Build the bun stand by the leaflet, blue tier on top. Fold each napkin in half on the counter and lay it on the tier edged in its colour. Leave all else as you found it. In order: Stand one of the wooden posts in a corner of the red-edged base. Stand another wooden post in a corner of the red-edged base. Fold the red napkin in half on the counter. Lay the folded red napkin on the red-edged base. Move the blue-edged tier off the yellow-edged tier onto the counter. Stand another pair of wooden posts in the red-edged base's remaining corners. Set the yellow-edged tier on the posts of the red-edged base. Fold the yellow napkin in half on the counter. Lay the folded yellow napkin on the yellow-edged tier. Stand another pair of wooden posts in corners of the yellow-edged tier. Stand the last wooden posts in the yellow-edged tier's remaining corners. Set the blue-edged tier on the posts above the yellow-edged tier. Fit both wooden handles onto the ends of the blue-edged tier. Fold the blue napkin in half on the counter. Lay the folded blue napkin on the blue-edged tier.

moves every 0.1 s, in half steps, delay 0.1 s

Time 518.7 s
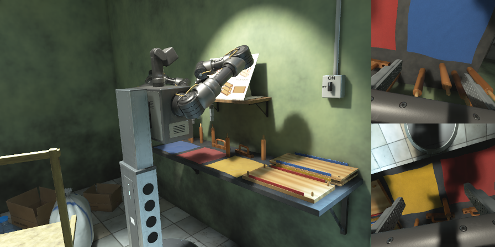C510 R530564636500600500442500581110e579479600 L505590753500600500442500581110e447500753

hold
B496500502
B485500508
B470500516
B456499524
L488494493 B446498530
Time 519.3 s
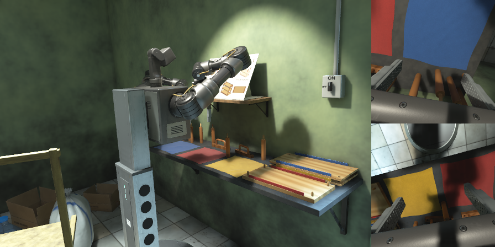C510 R521564632499600500438500579110e570479598 L491590748499600500438500579110e432500745

L488494495 B441498532
B440498531
B444499529
B451499525
B463499520
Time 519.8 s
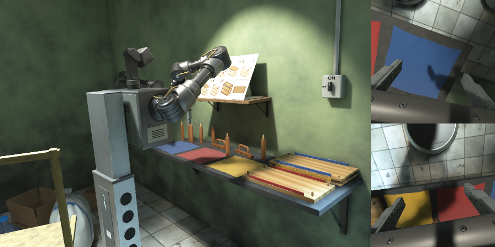C510 R492564619500600500430500572110e546479592 L449589731500600500430500571110e393500723

B476500513
L505504503
L509504504
hold
hold
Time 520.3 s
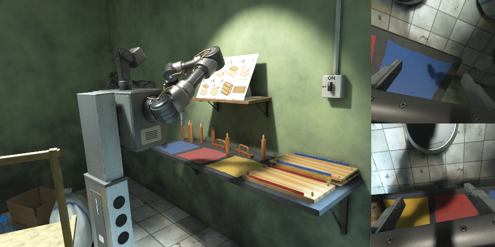C510 R488564617500600500429500570110e542479590 L443590728500600500428500570110e385500718

hold
hold
R500504500 L500504500
R504518501e500516500 L504516501e500516500
R502532501e500532500 L502532501e500532500
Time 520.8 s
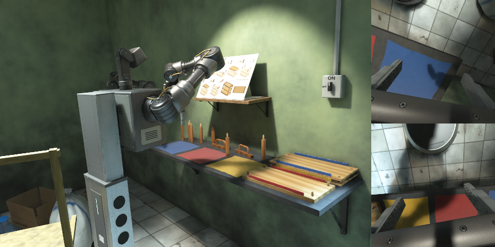C510 R488566617500600500428500570110e542480590 L443592728500600500428500570110e385501718

R500544500e500544500 L500544500e500544500
R498552499e501550504 L498552499e501548502
R499552498e501550504 L499552498e501550502
R500546500e501546502 L500548500e500546500
R502546501e500544500 L502544501e500544500
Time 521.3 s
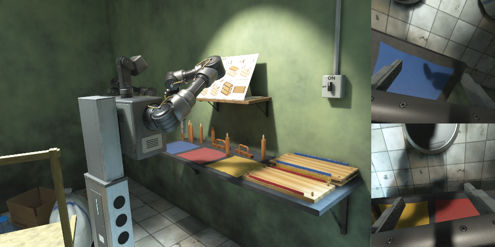C510 R488577617500600500428500570110e542492591 L442603728500600500428500570110e386513718

R500546500e500546500 L500544500e500544500
R499544498e500546500 L500544500e500546500
R499544498e500544500 L500544500e500546500
R500542500e499542498 L500542500e500542500
R500542500e499544498 L500542500e500542500
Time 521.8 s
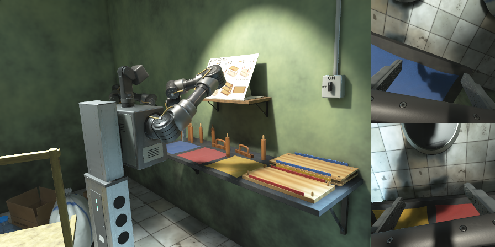C510 R488589617500600500429500570110e542504591 L442615728500600500428500570110e386524718

R500544500e500546500 L499544498e500546500
R500542500e499542498 L500540500e498544501
R500532500e498534492 L500532500e498536499
R500516500e498520492 L500516500e499520496
Re501508496
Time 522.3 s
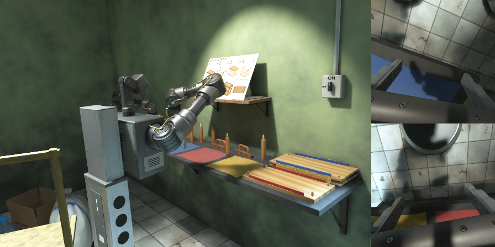C510 R488598617500600500428500570110e542513590 L442623728500600500428500570110e385534718

hold
hold
hold
hold
R507500502502508499500
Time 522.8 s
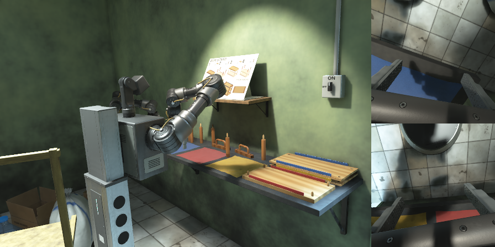C510 R488598617500600500429500570110e542513590 L442623728500600500428500570110e385533718

R514500505504516499496e505490486
R523500508506526500500e511492478
R528500511508532500494e517498479
R531500514509536502500e519502478
R533500514508536500500e514494475
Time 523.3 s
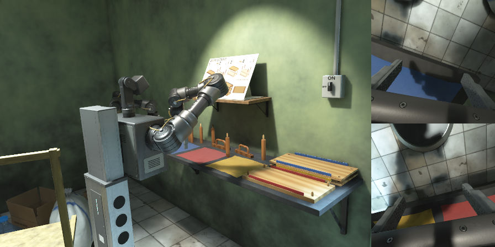C510 R494598620500600506449495586104e545512586 L442623728500600500428500570110e385533718

R533500514510536499500e512492476
R532500512510536499496e513498480
R533500514510536499500e514502484
R533500514508536500500e512502484
R533500514508536500500e510502485
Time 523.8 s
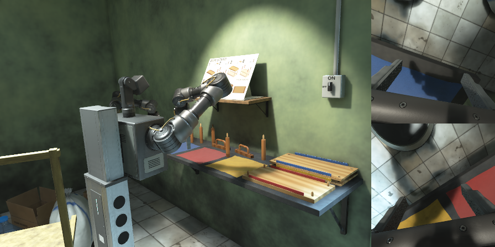C510 R503598623504599513479488597100e548512580 L442623728500600500428500570110e385533718

R533498514510536499495e507494481
R533498514510536499500e505492482
R532500512510536499500e506496486
R532500512508536500500e508500490
R535500513508536500496e501492489
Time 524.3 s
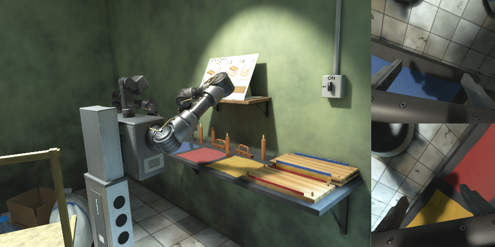C510 R510597626509598519507481598095e550511577 L442623728500600500428500570110e385533718

R535500513510536499500e501490487
R532500512510536499500
R534498511510538499500
R535498513508538500496
R534500511508536500500e496490495
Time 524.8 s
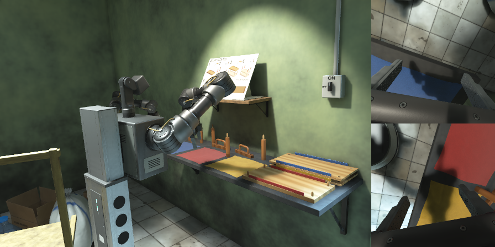C510 R519597630515596523538473588087e550510575 L442623728500600500428500570110e385533718

R534500511510536499500e488480493
R532498512510536499500e490484494
R532498512510536499496e498496499
R533500516511534501500e504504499
R532502518514534505500
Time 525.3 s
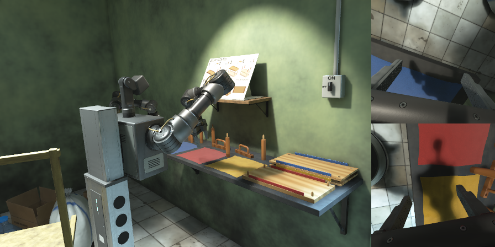C510 R527597633523594525563466570083e549508574 L442623728500600500428500570110e385533718

R529502521516532506500
R527502522519532507496
R527502524519530509500
R528502526519530509500
R528502526521530509500
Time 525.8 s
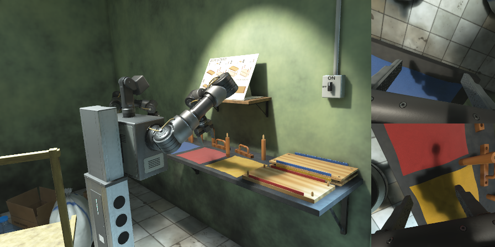C510 R534598639524592532582463544079e553513572 L442623728500600500428500570110e385533718

R526502526521530509496
R526502526519530509500
R526502526519530507500
R527502524519530507500
R528502526521532509495
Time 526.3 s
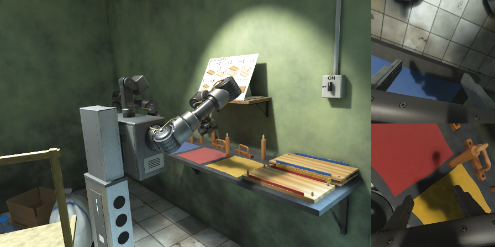C510 R541598646527587541593465514075e557517572 L442623728500600500428500570110e385533718

R528502526521532509500e508512500
R527502524521530509500e505510503
R527502524519530509500
R527502524519530509496
R528502526519530507500
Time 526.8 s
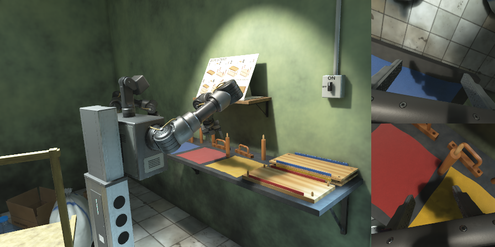C510 R548599652532582548595473482066e559521572 L442623728500600500428500570110e385533718

R528500526521530507500
R527502524521530509500
R529502523521530509496
R529502523519530509500
R529502523519532509500
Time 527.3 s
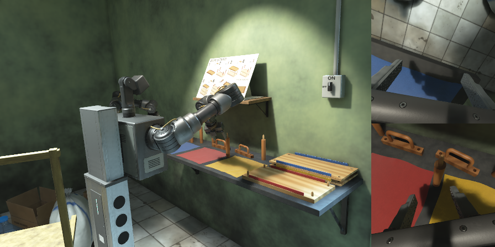C510 R556600658540576552588486454062e560525575 L442623728500600500428500570110e385533718

R529500523521532509500
R527500522519530507500
R522500519516524506500
R516500514512518505497
R510500506507510502497
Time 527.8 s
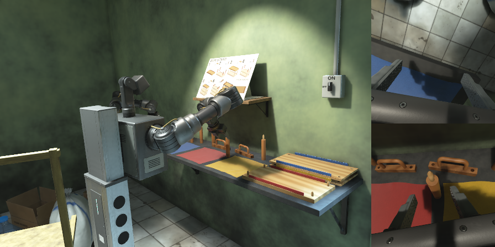C510 R562600663547571552575500434062e559528579 L442623728500600500428500570110e385533718

hold
hold
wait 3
R506508507
R512518513
R518530522
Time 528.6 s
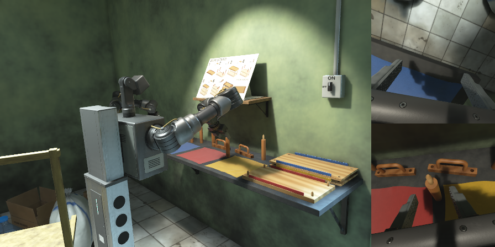C510 R563601665548571552574500432059e560530580 L442623728500600500428500570110e385533718

R522536527e502526516
R526540528e502528516
R526538528
R521532523
R515522517
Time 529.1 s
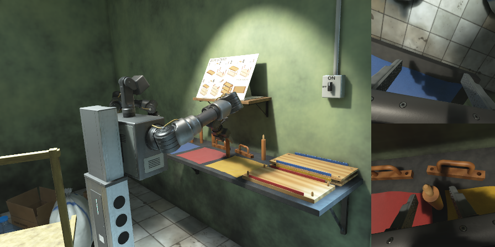C510 R569610671548571552574500432059e560537584 L442623728500600500428500570110e385533718

R507512509
hold
R500500500
hold
hold
R500500500500500500460
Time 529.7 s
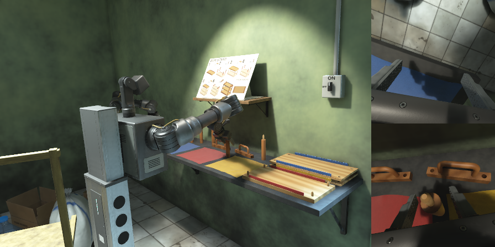C510 R570612673548571552574500433059e560539584 L442623728500600500428500570110e385533718

R500498500500500500460
R499498498500500500460
hold
R500500500500500500460
R500500500500500500470
hold
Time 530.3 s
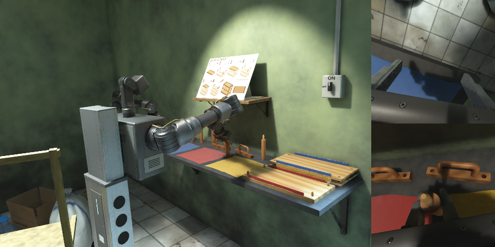C510 R570612673548571552574500433025e560539584 L442623728500600500428500570110e385533718

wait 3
R499492498
R499482496
R500470494
R500462494
R500458494
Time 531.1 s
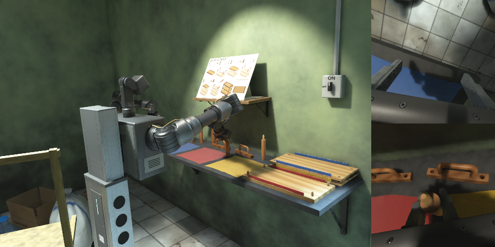C510 R570608672547571552574500433025e560536583 L442623728500600500428500570110e385533718

R499460490
R506466476500502500500
R516472460500504500500
R529480438500508500500
R536490421500512500500e521484440
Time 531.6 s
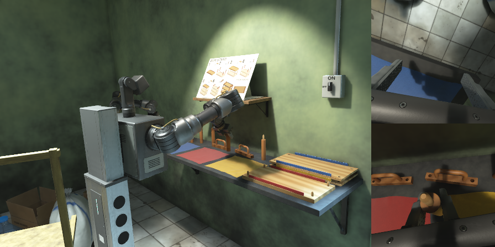C510 R573599664549571551572500431025e562531575 L442623728500600500428500570110e385533718

R541494414500512500500e521486434
R540494412500512500500
R540494412498512501500
R541494414498512501500
R541494414498512501500
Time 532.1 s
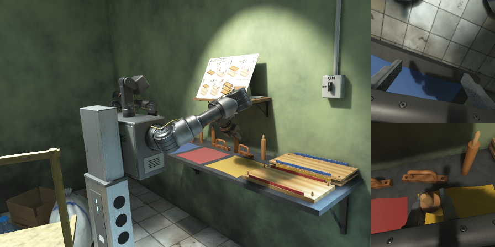C510 R582598644554571546565500424025e568529557 L442623728500600500428500570110e385533718

R539494415500512500500
R538494413500514500500
R540494412500514500500e506502424
R541494414500512500500e502502423
R541494414500512500500
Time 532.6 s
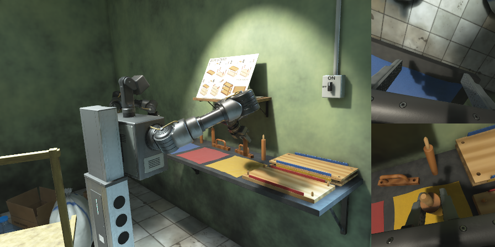C510 R593596622558571540556501417025e570530537 L442623728500600500428500570110e385533718

R543494416500512500500
R546496417498512501500
R550500420498510501500
R553500423500510500500
R554500425499510498500
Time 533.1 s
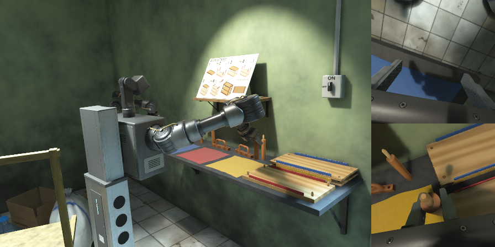C510 R604596601561571534548500412025e570536517 L442623728500600500428500570110e385533718

R553500423499510498500e489528430
R553500423500510500500e486526433
R553500423500510500500e484528436
R554500425500510500500e485528444
R555502422500512500500
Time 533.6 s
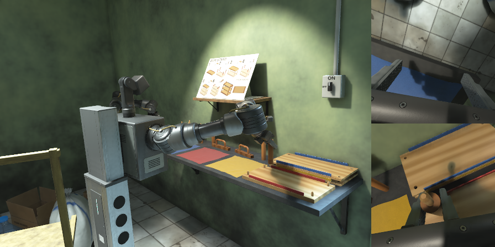C510 R618596582564571529541500409025e567544500 L442623728500600500428500570110e385533718

R555500422500512500500
R553500423499510498500
R553500423499510498500
R553500423499510498500
R554500425500510500500
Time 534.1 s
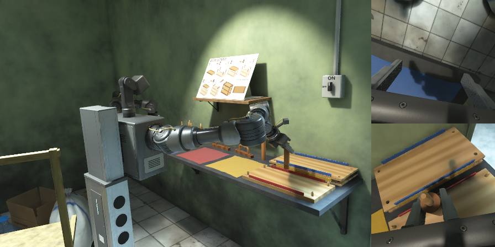C510 R632596562567571523532500405025e563552489 L442623728500600500428500570110e385533718

R553500423500510500500
R553500423500510500500
R553500423499510498500
R553500423499512498500
R552500425499510498500
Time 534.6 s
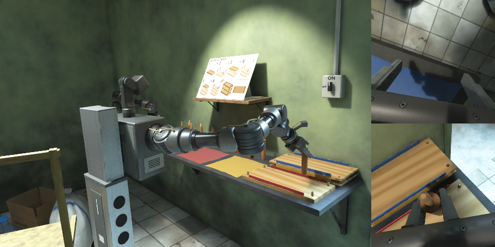C510 R647596541569571516523500403025e560556484 L442623728500600500428500570110e385533718

R544500440500508500500
R531500454500506500500
R516498477
hold
hold
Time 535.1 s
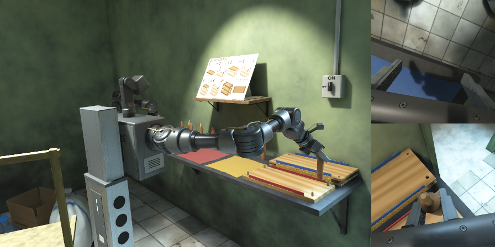C510 R654597531569571513519500402025e560557483 L442623728500600500428500570110e385533718

R498500501
hold
hold
R509502502
R522506504
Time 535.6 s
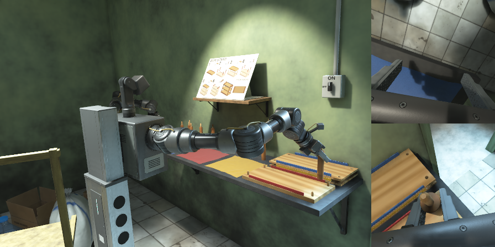C510 R655597531569571513519500402025e560557484 L442623728500600500428500570110e385533718

R535512505e515482525
R543516507e517478531
R539514506
R528516505
R515516500
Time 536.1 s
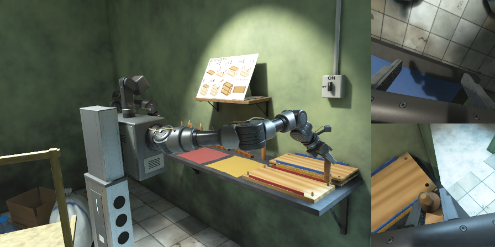C510 R664601532569571513519500402025e564553490 L442623728500600500428500570110e385533718

R504514499
R500514500
R498514501
R500516500
R500514500
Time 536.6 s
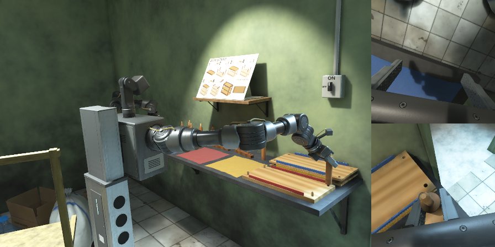C510 R664605532569571513519500402025e564554490 L442623728500600500428500570110e385534718

R500512500
R498508501
hold
R500500500
hold
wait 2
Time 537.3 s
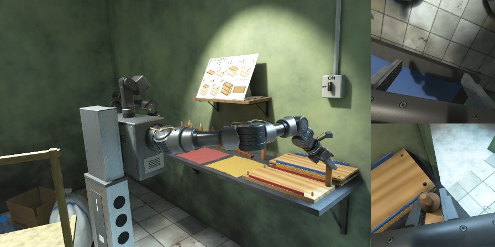C510 R664607532569571513519500402025e564555490 L442623728500600500428500570110e385534718

hold
hold
R498498499
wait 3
R500500500
R500502500
R500504500
R500506500
R500510500
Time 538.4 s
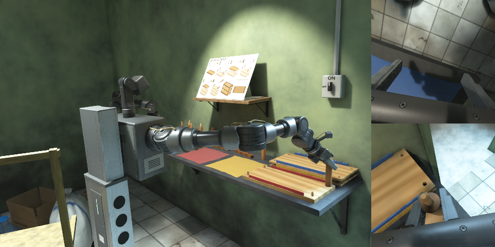C510 R664607532570571513519500402025e564555490 L442623728500600500428500570110e385533718

R499512498
R499514498
hold
R502516499
hold
hold
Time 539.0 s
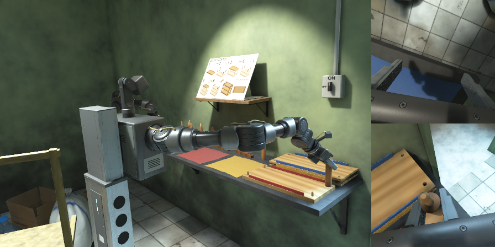C510 R664607532570570513519500402025e564555490 L442623728500600500428500570110e385534718

R501514498
R501512498
R499508498
R499504498
R500500500
R500496500
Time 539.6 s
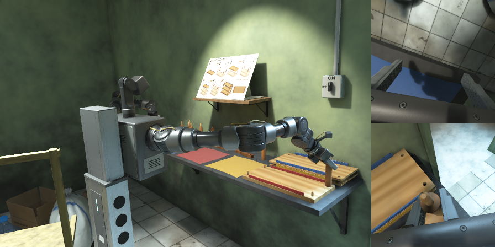C510 R664607532569571513519500402025e564556490 L442623728500600500428500570110e385534718

R500492500
R499492498 L500500500
hold
R499498498
hold
L500500500
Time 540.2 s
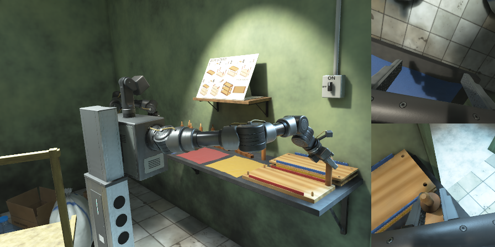C510 R664605532569571514519501402025e564555490 L443623728500600500428500570110e385534718

hold
R499498498
R499494498
R499486498
R498480501
R498480501
R498482501
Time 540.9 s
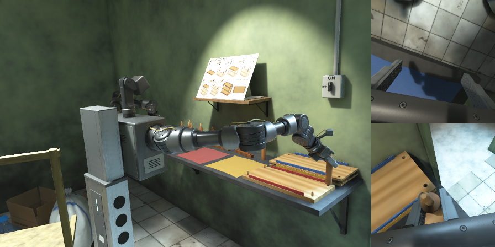C510 R664603532569571514519500402025e564554490 L443623728500600500428500570110e385533718

R500488500
hold
hold
hold
R500502500
R500506500
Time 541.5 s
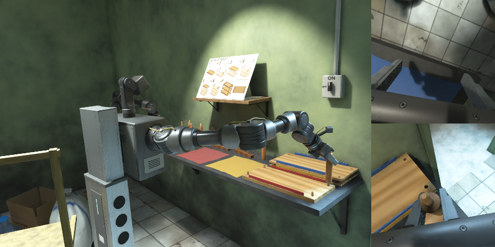C510 R664601532569571513519500402025e564554490 L443623728500600500428500570110e386534718

R500512500
R498516501
R498516501
R500516500
R500516500
